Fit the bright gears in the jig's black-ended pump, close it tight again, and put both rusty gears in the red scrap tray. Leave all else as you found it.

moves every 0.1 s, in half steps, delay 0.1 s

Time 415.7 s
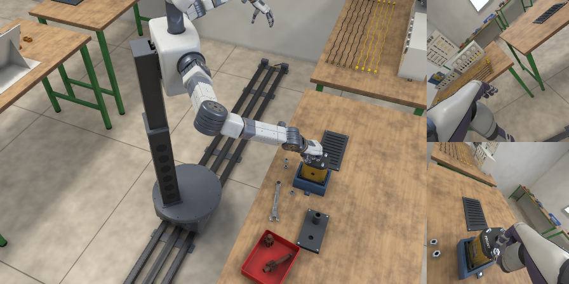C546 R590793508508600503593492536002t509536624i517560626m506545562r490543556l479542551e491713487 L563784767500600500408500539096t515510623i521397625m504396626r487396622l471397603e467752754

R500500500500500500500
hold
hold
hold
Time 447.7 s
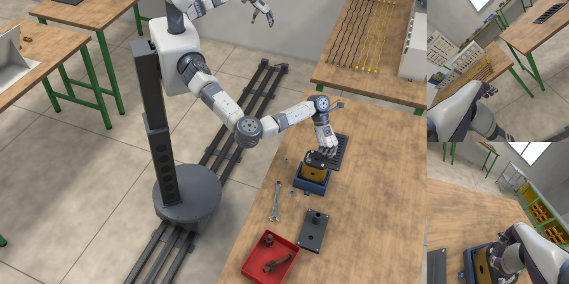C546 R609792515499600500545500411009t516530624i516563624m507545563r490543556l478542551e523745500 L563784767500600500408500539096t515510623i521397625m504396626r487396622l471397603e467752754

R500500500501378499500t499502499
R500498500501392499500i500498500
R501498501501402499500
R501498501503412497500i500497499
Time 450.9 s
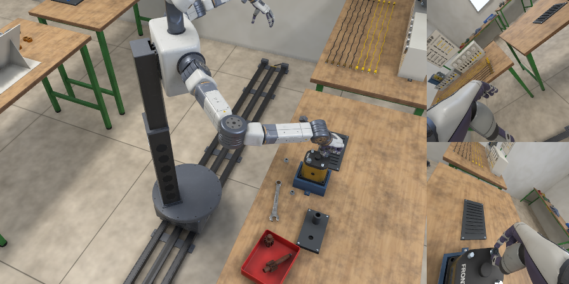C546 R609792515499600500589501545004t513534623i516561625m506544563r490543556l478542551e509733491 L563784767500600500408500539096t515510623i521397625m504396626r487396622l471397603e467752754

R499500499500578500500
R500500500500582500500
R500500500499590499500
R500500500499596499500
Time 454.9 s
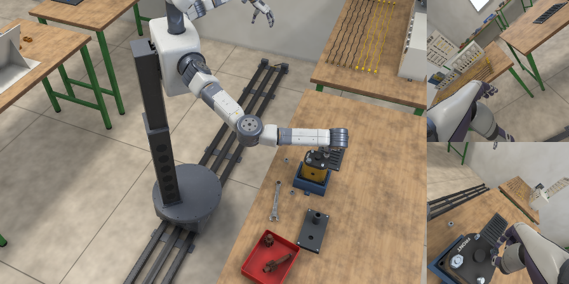C546 R609793515499600499539502592003t514534623i516561624m507543570r490540562l479539556e523743500 L563784767500600500408500539096t515510623i521397625m504396626r487396622l471397603e467752754

R500500500500596497500t503511497i501490497m500500497r500501497l500500498
R500500500500586497500
R500498500500582497500i501491497m500500497r500501498l500501498
R500500500501578499500t503511497m500500497r500501498l500501498
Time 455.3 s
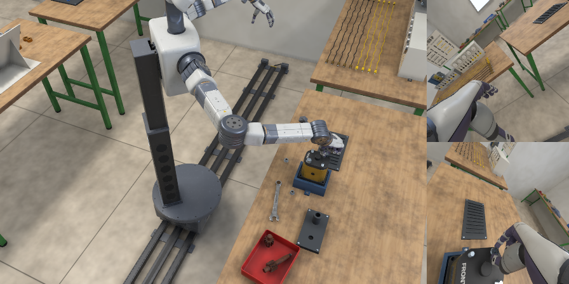C546 R609793515499600499588501547003t514535623i516562624m507543567r490541559l479540553e509733491 L563784767500600500408500539096t515510623i521397625m504396626r487396622l471397603e467752754

R500500500501578499500i501490497
R500500500500584500500m500501498r499501499l500501499
R500500500500590500500i501491497r499501499
R501500499500596500500t503511497i502489497
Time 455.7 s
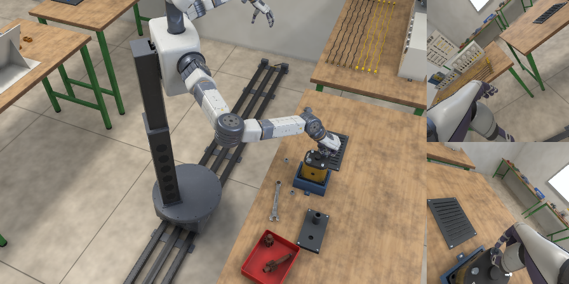C546 R609793515499600500600501495003t515535623i516562625m507544563r490542557l478541551e507731490 L563784767500600500408500539096t515510623i521397625m504396626r487396622l471397603e467752754

R501500499500608500500r500501499
R501500499497620500500e573556544
R501500499497626500500t502512496
R501500499499630501500
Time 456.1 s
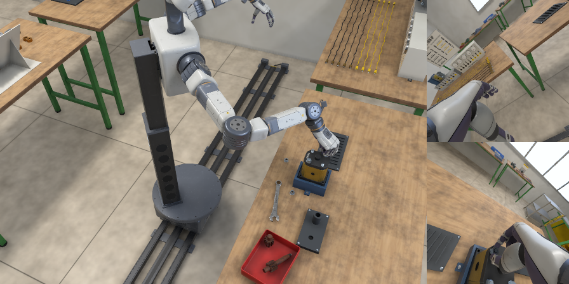C546 R609793515500600501572501431003t516535624i516562625m507544563r490543556l478542551e516739494 L563784767500600500408500539096t515510623i521397625m504396626r487396622l471397603e467752754

R501502499500630500500
R500500500500616503500t502510497i501494498
R497500500498568504500t501503499i500498499
R497500500500510503500t501499500i500502500
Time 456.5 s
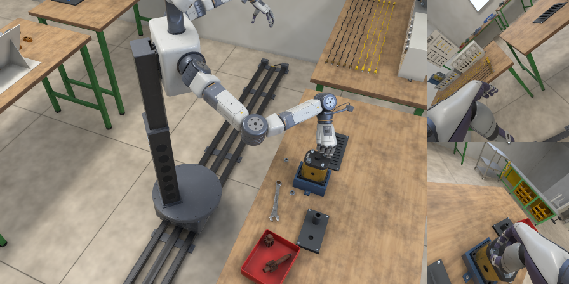C546 R609793515501600500496500400004t514534624i516561625m507544563r490543556l478542551e533750509 L563784767500600500408500539096t515510623i521397625m504396626r487396622l471397603e467752754

R497500497500456500500t501497500i500503500
R497500497500418500500
R499500499500392500500i500501500
R500502500501380501500i500498500
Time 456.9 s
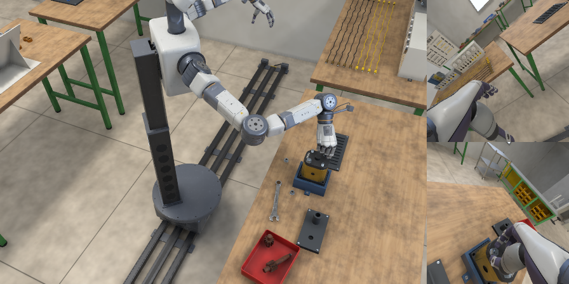C546 R609793515500600500514500401009t515530624i516564625m507544563r490543556l478542551e529748506 L563784767500600500408500539096t515510623i521397625m504396626r487396622l471397603e467752754

R500500500501374501500i500498500
R500500500501376501500
R499498501501386499500t500498500i500501500m500500502r500499501l500499501
R500498500501396499500m500499504r500499502
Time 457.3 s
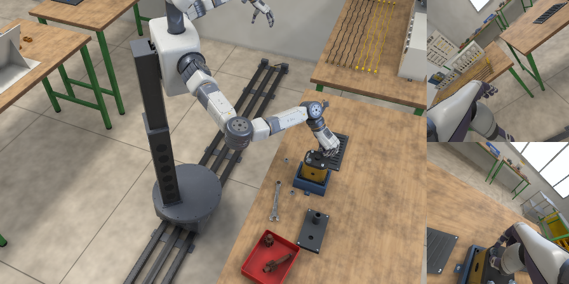C546 R609793515499600499576500435008t515530624i516562625m507544563r490543556l478542551e514738493 L563784767500600500408500539096t515510623i521397625m504396626r487396622l471397603e467752754

R500498500501406499500l500500501
R503500500501414499500i499500500r500500502l501500502
R503500500503418497500i499499500
R501500499504420499500
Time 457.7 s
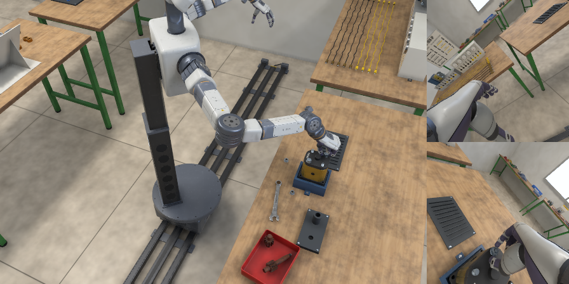C546 R609793515499600499600501505011t515528624i516565625m507543566r490542558l478541553e507731490 L563784767500600500408500539096t515510623i521397625m504396626r487396622l471397603e467752754

R501498499503420500500m500500502r500499502l500499501
R501500499501420501500
R501500499501414499500t499498501l500499501e547536525
R503500500501400499500t499499500r500500501l500500501
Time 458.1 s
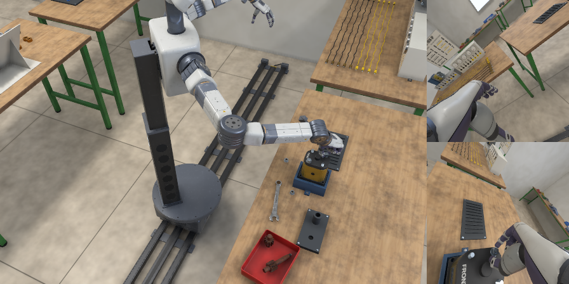C546 R609793515499600499583501556010t516529624i515564625m507543568r490541560l478540554e510735491 L563784767500600500408500539096t515510623i521397625m504396626r487396622l471397603e467752754

R501498501500386500500t500505500i500501500m499500506r500499506l501499505
R500502503500396500500
R500502503500416500500
R499500501499444501500i500501500
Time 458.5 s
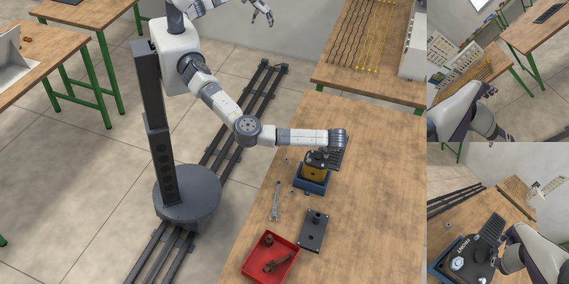C546 R609793515500600500527500596008t515532624i515566625m506543573r490540565l479539559e526744502 L563784767500600500408500539096t515510623i521397625m504396626r487396622l471397603e467752754

R499500501499466501500t500503499i500496499r500500499
R499500499499486501500t500509497i501491498m500500497r500500497l500501498
Rt501514496i502487497l501500497
Rm500500497r500500497l501500497
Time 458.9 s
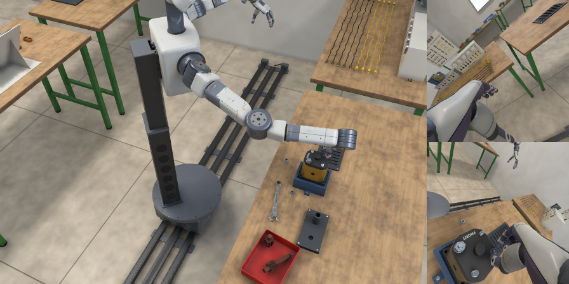C546 R609793515500600501500499600006t516532624i516564625m506543574r490540566l479539559e536744511 L563784767500600500408500539096t515510623i521397625m504396626r487396622l471397603e467752754

R500500500499500501500i501490497m500500497r500500497l501501497
Rt500512496i501489497m500500497r500500497l500500498
Rm500500497r500500497l500500498
Rm500500497r500501497l500500498
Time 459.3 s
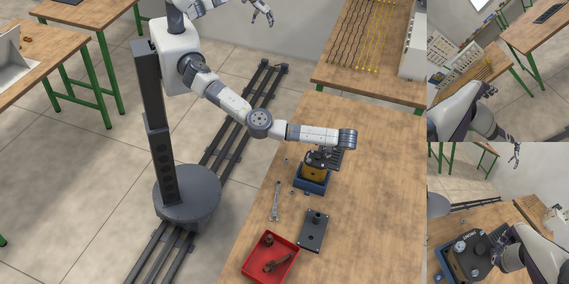C546 R609793515500600500500500600003t516534624i516561624m506543569r490540561l479540555e536744511 L563784767500600500408500539096t515510623i521397625m504396626r487396622l471397603e467752754

hold
R500500500500504500500t501513496m500500497r500501498l500501498
R500500500499520499500
R500500500499546499500
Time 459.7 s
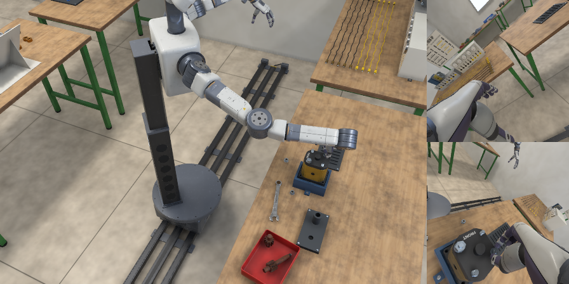C546 R609793515500600500500500600003t516534624i516561625m506543566r490541558l479540553e536744511 L563784767500600500408500539096t515510623i521397625m504396626r487396622l471397603e467752754

R500500500500576500500m500501499r499501499l500501499e413490426
R500500497500604500500
R499500499500612500500
R500500500501602499500t501512496m500501499r500501499
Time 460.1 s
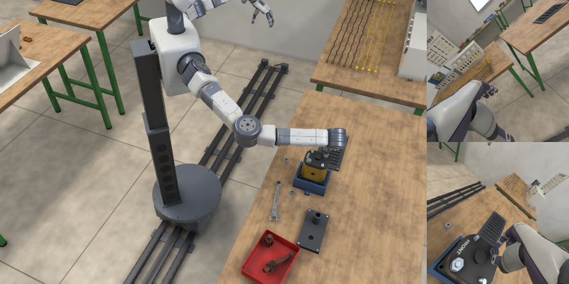C546 R609793515499600499545501589003t515535624i516561625m506544563r490542557l478541551e521742498 L563784767500600500408500539096t515510623i521397625m504396626r487396622l471397603e467752754

R500500500500590497500
R501500499500584497500
R501500499500580497500
R501500499501578499500
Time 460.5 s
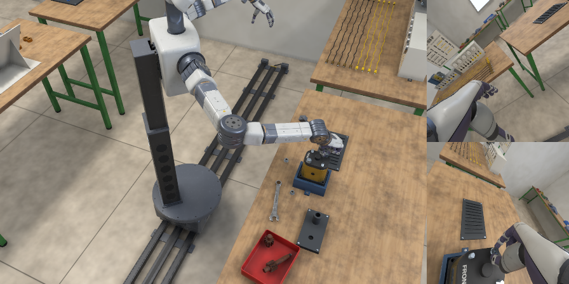C546 R609793515499600499590501543004t515535624i516561625m506545563r490542556l478541551e509733490 L563784767500600500408500539096t515510623i521397625m504396626r487396622l471397603e467752754

R500500500500580500500
R500500497500586500500
R500500497500590500500
R500500497500598500500
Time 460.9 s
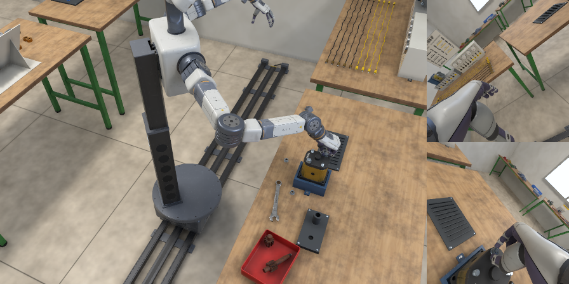C546 R609793515499600500600501498004t515535624i516562625m506545563r490542556l478541551e507732490 L563784767500600500408500539096t515510623i521397625m504396626r487396622l471397603e467752754

R501500499500612500500e557552532
R500502497500622500500
R500500497497626500500
R499500499499628501500e593560577
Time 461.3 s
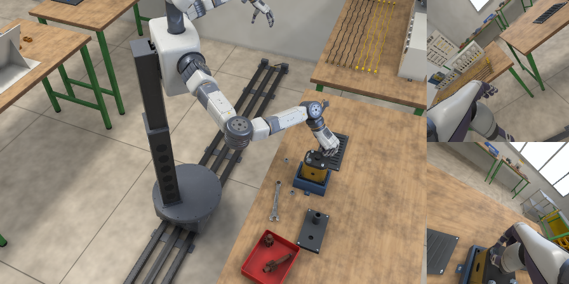C546 R609793515500600501575501434004t515534624i516561625m506545563r490542556l478541551e517741495 L563784767500600500408500539096t515510623i521397625m504396626r487396622l471397603e467752754

R499500499499628501500
R497500500499604501500t501507498i500495498
R497500500497548503500t500501500i500499500
R497500500500490503500t500498500i500502500e497492494
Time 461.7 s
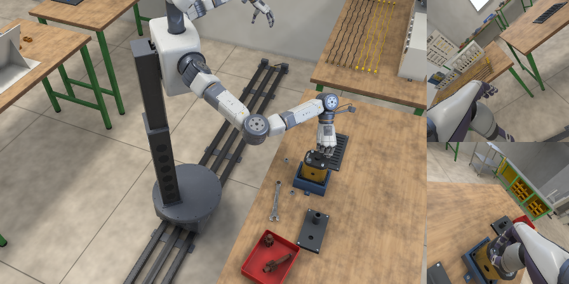C546 R609793515501600500491500400004t515533624i516561625m506545562r490542556l478541551e533751510 L563784767500600500408500539096t515510623i521397625m504396626r487396622l471397603e467752754

R496500498501442501500t500497500i500503500
R497500497500410500500
R499500499500386500500i500501500
R500500500500376500500i500499500
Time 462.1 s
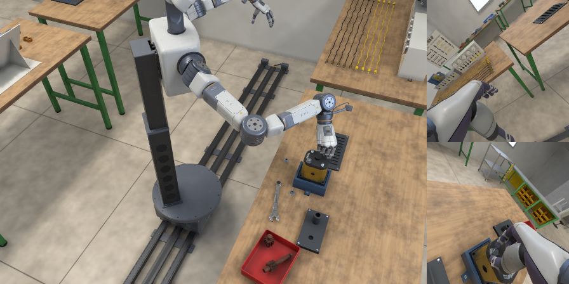C546 R609793515500600500519500402010t515530624i516564625m506545562r490542556l478541551e528748505 L563784767500600500408500539096t515510623i521397625m504396626r487396622l471397603e467752754

R500500500503372500500i500499500
R499500501503378500500
R499500501501386499500t500499500
R500500503501398499500
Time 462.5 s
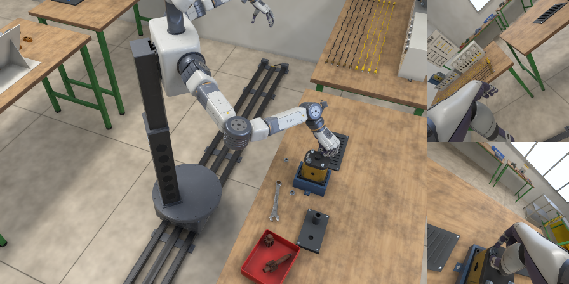C546 R609793515499600500585501448009t515530624i516563625m506545562r490542556l478541551e513737493 L563784767500600500408500539096t515510623i521397625m504396626r487396622l471397603e467752754

R501500501501408499500t500498500m500500501r500500501
R503500500503416497500
R501498501503420497500
R501498499501420499500
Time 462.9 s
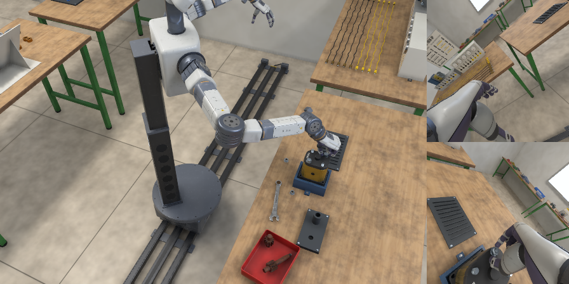C546 R609793515499600499600501502011t515529624i515565625m506545563r490542557l478541551e507731490 L563784767500600500408500539096t515510623i521397625m504396626r487396622l471397603e467752754

R501500499500418500500
R501502499501418499500
R500500500503410500500e551540529
R501500501501394501500
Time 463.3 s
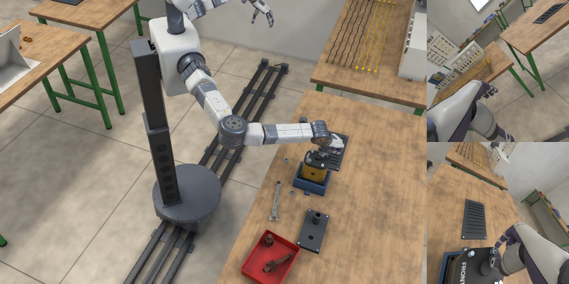C546 R609793515500600499581501559011t515529624i516564625m506545563r490542557l478541551e511736492 L563784767500600500408500539096t515510623i521397625m504396626r487396622l471397603e467752754

R503500503500386500500t500504500i500501500m500498511r500498509l501498509
R500502503500400500500i500501500
R499500501500424500500t500504500
R499500501499452501500t500504500
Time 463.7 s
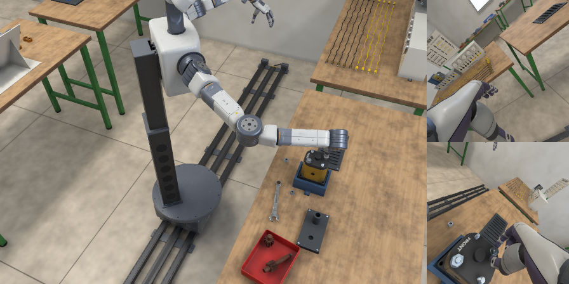C546 R609793515500600500523500597008t516531624i515566625m507543572r490540564l479539558e528744504 L563784767500600500408500539096t515510623i521397625m504396626r487396622l471397603e467752754

R499500501499474501500t499500500
R499500499499492501500t500504499i501495499m500501499r500500499l500500499
R501502499499512501500t500510497i501490498m500500497r500500497l500500497
R501502499497540500500t501514495i502487496m500500497
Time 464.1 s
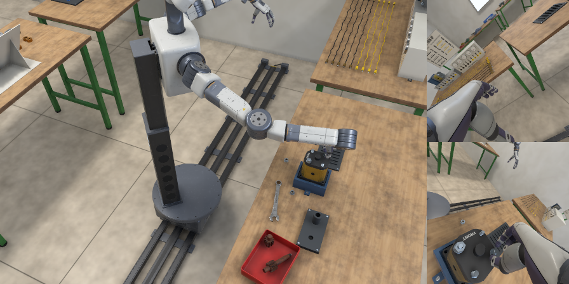C546 R609793515500600501500499600008t515531625i515566625m507543574r490540566l479539560e536744511 L563784767500600500408500539096t515510623i521397625m504396626r487396622l471397603e467752754

R500500500497572500500t501512496i501491497m500500497r500500497l501500497e420492427
R499500499499600499500t501513496i501491497m500500497r500500497
R499498499501612499500m500500497l501501498
R499498499501606499500i501490497m500500497r500500497l500500498
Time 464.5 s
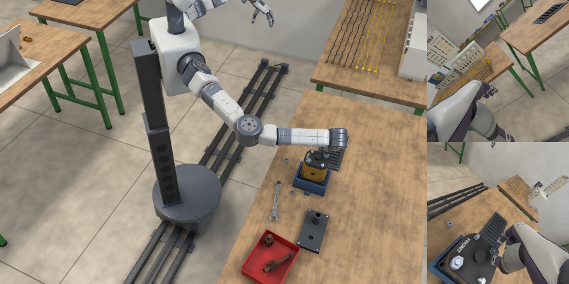C546 R609793515499600499533501595003t515534624i516561624m507543570r490540562l479539556e522743499 L563784767500600500408500539096t515510623i521397625m504396626r487396622l471397603e467752754

R500500500501594499500m500500497l500500498
R500500500500586497500m500500497r500501497l500500498
R500500500500582497500
R500498500500578497500m500501498r500501498l500501498
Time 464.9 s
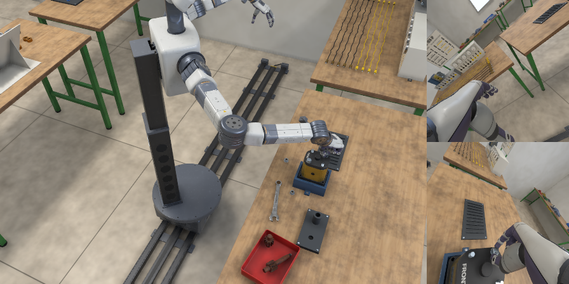C546 R609793515499600500589501546003t514535624i516562624m507543566r490540559l479540553e509733491 L563784767500600500408500539096t515510623i521397625m504396626r487396622l471397603e467752754

R501500499500580500500
R501500499500584500500
R501500499500588500500t503511497m500501499r499501499l500501499
R501500499500594500500
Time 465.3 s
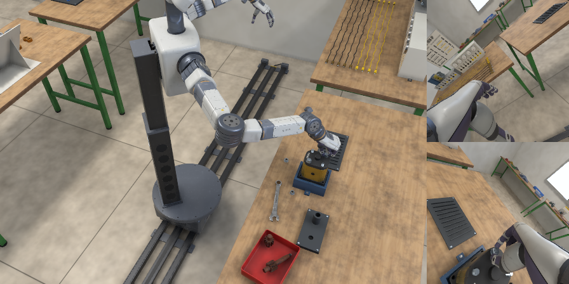C546 R609793515499600500600501493003t514535624i516562624m507544564r490541557l478541552e507731490 L563784767500600500408500539096t515510623i521397625m504396626r487396622l471397603e467752754

R500500497500608500500
R501500499499622499500e570558544
R501500499497628500500
R500500500499628501500
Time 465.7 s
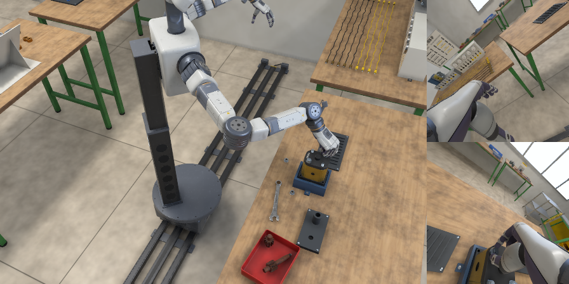C546 R609793515500600501570501429004t516534624i516561624m507545563r490542556l478542551e516740495 L563784767500600500408500539096t515510623i521397625m504396626r487396622l471397603e467752754

R499500499499630501500
R499500499499614501500t501509497i501494498r500501500
R497498500t500502500i500499500r500501500e545512546
R497498500499502501500t500499500i500502500r500499500
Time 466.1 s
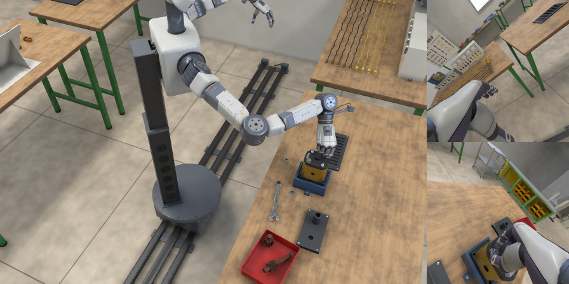C546 R609793515501600500494500400005t515533624i516561624m507545563r490542556l478542551e533751510 L563784767500600500408500539096t515510623i521397625m504396626r487396622l471397603e467752754

R497498497499450501500t501497500i500503500r500499500
R499500499499416501500i500502500
R499500499499392501500i500501500
R500500500499378499500i500498500
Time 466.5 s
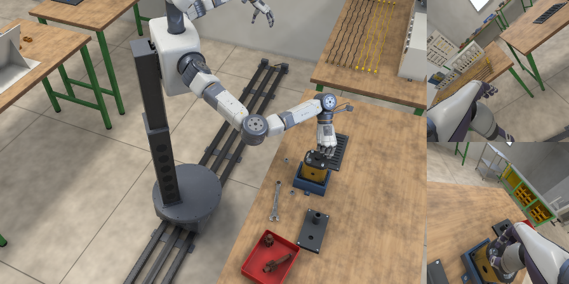C546 R609793515500600499515499401010t516530625i516564624m507545563r490542556l478542551e529748506 L563784767500600500408500539096t515510623i521397625m504396626r487396622l471397603e467752754

R499500501499372499500
R497500500500374497500
R497500500500386497500t499501500
R499500501503398497500
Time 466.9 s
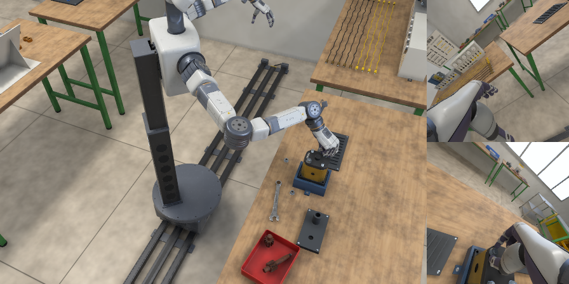C546 R609793515501600498583498444008t516530624i516562625m507545563r490542556l478542551e513737493 L563784767500600500408500539096t515510623i521397625m504396626r487396622l471397603e467752754

R500500503503410497500
R501500501503418497500i500498499
R500500500502424496500i500497499
R501500499502428496500i500496499
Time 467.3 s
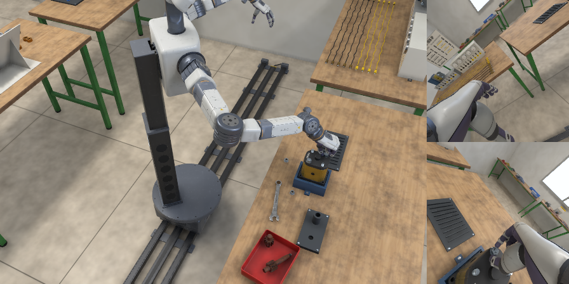C546 R609793515503600500600497504009t516531624i515564625m507545563r490542556l478542551e506730489 L563784767500600500408500539096t515510623i521397625m504396626r487396622l471397603e467752754

R502500496502426496500t499499500i501496499
R501500499503426497500
R503500500503426497500i501496499
R501500501501418499500t500499500i501496499
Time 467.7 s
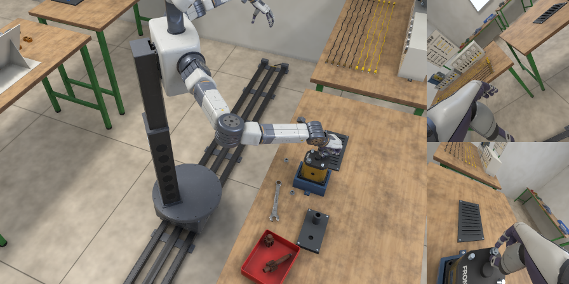C546 R609793515504600502589496546008t516531624i516563624m507545563r490542556l478542551e508732490 L563784767500600500408500539096t515510623i521397625m504396626r487396622l471397603e467752754

R501500499501402499500i501496499e581560550
R501502499501396499500i501495499
R500502500503404500500
R499502501501422501500i500495499
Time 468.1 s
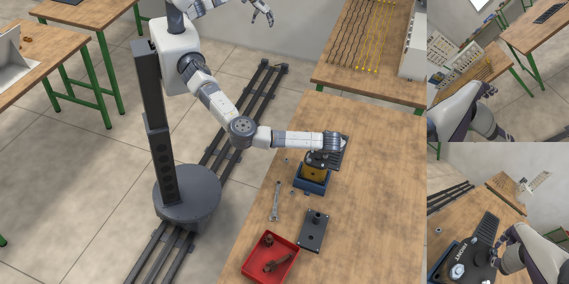C546 R609793515503600506548494588009t515530624i516563624m507545563r490542556l478542551e522743499 L563784767500600500408500539096t515510623i521397625m504396626r487396622l471397603e467752754

R497502500500448503500
R497502497499470501500
R497502497t500501500
hold
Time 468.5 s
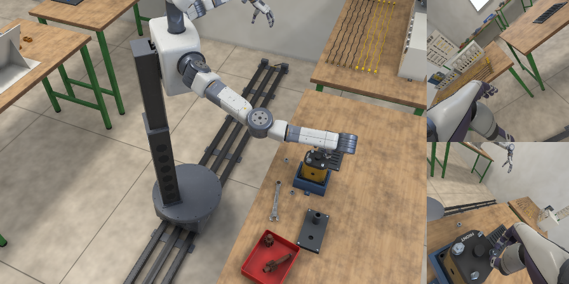C546 R609793515500600508501492600008t516530624i516560624m507545563r490542556l478542551e537744512 L563784767500600500408500539096t515510623i521397625m504396626r487396622l471397603e467752754

Ri500499499
hold
R500502497500500500500i500499500
R500502497500490500500
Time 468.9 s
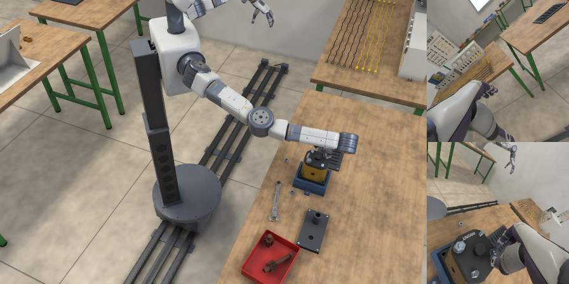C546 R609793515500600507500493600007t516531624i516561624m507545563r490542556l478542551e538744513 L563784767500600500408500539096t515510623i521397625m504396626r487396622l471397603e467752754

R502502496500476500500
R501500499500474500500
Rt499499500i501497499
hold
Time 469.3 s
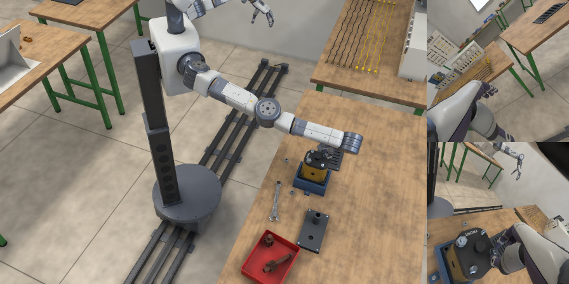C546 R609793515499600508487492599007t516531624i515562625m507545563r490542556l478542551e545740521 L563784767500600500408500539096t515510623i521397625m504396626r487396622l471397603e467752754

R497500497t499500500i500502500m500499503r500500502l500499502
Rt499504500i499504501m499498511r500499510l501497509
Ri499504501
Rt500504500
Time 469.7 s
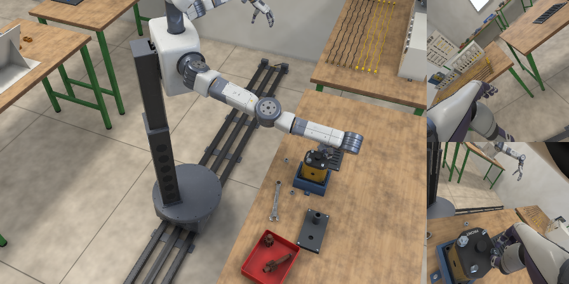C546 R609793514499600508486492599006t515533624i515565625m506543570r490540562l479539557e546740522 L563784767500600500408500539096t515510623i521397625m504396626r487396622l471397603e467752754

Rt500504500i500501500
Rt501506498i501493498l500501500
Rt502518493i503481494m500500498r500500497l500501498
Rt503528487i504472489m500500497l501500497
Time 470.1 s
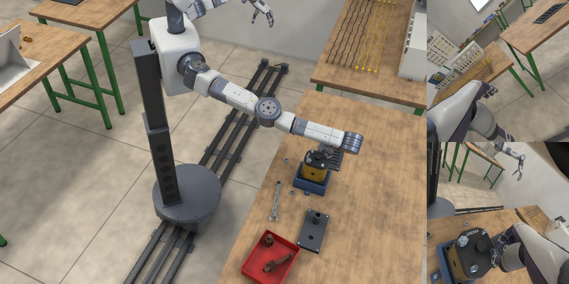C546 R609793514499600507486492599005t515534624i516565625m506543574r490541566l479539560e546740522 L563784767500600500408500539096t515510623i521397625m504396626r487396622l471397603e467752754

Rt503529486i504473488m500500497r500500497l501500497
Ri502474488m500500497r500500497l501501497
Rt508529486m500500497l501500498
Rt511529487m500500497r500500497l500500498
